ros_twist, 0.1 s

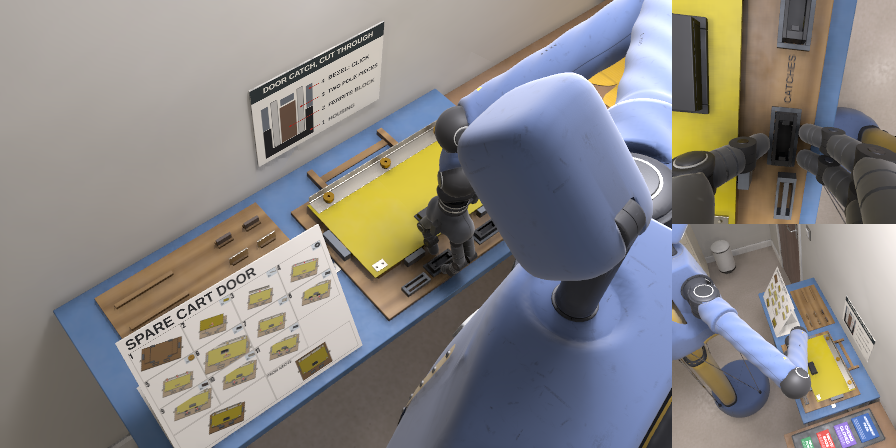R 381 -446 33, -1 1 -100, -98 20 1, 30, tips 0 -27 177, 15 25 178, -15 25 178. Base. Camera 17 407 1402, 36 -46 -81, -79 -62 1

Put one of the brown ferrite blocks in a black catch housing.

twist: {linear: {x: 0.001, y: -0.008, z: 0.080}, angular: {x: -0.05, y: -0.06, z: 0.01}}
gripper: {position: 0.030}
thumb: {thumb_x: 0.000, thumb_y: 0.000, thumb_z: 0.000}
index: {index_x: 0.000, index_y: 0.000, index_z: 0.000}
middle: {middle_x: 0.000, middle_y: 0.000, middle_z: 0.000}
cmd_vel: {linear: {x: 0.000, y: 0.000}, angular: {z: 0.00}}
